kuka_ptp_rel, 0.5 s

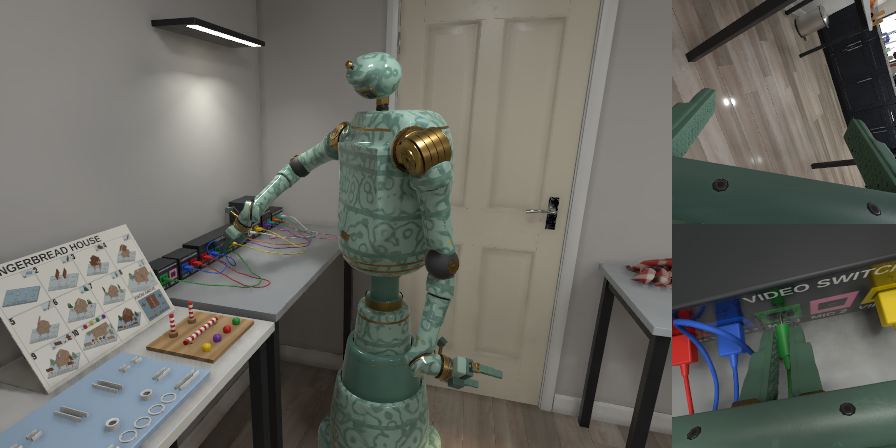R joints 35 66 -68 95 35 -65 -67, 453 -495 912, 50 -40 -77, -63 -78 -1, 11. L joints -17 -2 9 39 8 -106 73, -166 320 691, -90 31 -32, -2 69 72, 110. Torso joints 462. Base. Camera 638 1128 1437, -37 -89 -26, -93 38 1

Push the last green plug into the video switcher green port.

R: PTP_REL {A1 1.57, A2 -1.19, A3 0.11, A4 -4.23, A5 1.15, A6 2.74, A7 -3.84}
R: GRIP(0.0)
L: PTP_REL {A1 -0.02, A2 -0.11, A3 0.10, A4 0.21, A5 0.00, A6 -0.34, A7 0.13}
